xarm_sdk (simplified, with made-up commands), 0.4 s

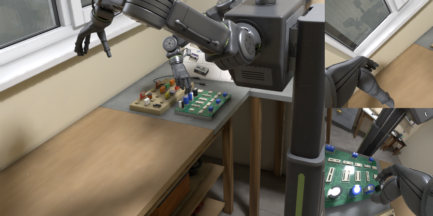R 464 -213 92, 2 -1 -100, -77 63 -2, 33, tips 13 16 104, 20 62 105, 5 62 105, -9 34 55, -18 33 49. L 502 267 416, 0 0 -100, -100 0 0, 81, tips 13 10 103, 18 -89 104, 3 -90 105, -11 -90 102, -24 -88 86. Base. Camera -308 1170 796, 49 -75 -44, -86 -51 -9
right.set_servo_cartesian([463.6, -213.4, 91.8, -178.9, 0.1, -129.2])
right.set_gripper_position(348)
right.move_thumb(12.9, 16.4, 104.0)
right.move_index(19.9, 61.8, 105.4)
right.move_middle(5.1, 62.3, 105.0)
right.move_ring(-8.7, 34.1, 55.2)
right.move_little(-18.2, 33.5, 49.1)
left.set_servo_cartesian([502.1, 267.0, 416.0, 179.9, -0.1, -90.0])
left.set_gripper_position(850)
left.move_thumb(12.6, 10.3, 103.3)
left.move_index(17.7, -89.0, 104.3)
left.move_middle(3.4, -89.5, 105.2)
left.move_ring(-10.6, -90.1, 102.1)
left.move_little(-23.7, -87.9, 85.7)
base.move(0.0, 0.0, 0.0)

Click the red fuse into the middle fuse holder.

right.set_servo_cartesian([478.8, -229.6, 93.2, -180.3, -0.1, -151.9])
right.set_gripper_position(349)
right.move_thumb(12.9, 15.7, 104.0)
right.move_index(19.8, 61.9, 105.3)
right.move_middle(4.4, 61.5, 105.0)
right.move_ring(-8.8, 34.1, 55.3)
right.move_little(-17.8, 32.4, 50.5)
left.set_servo_cartesian([502.5, 266.2, 416.1, 179.9, -0.1, -89.9])
base.move(0.0, 0.1, 0.0)
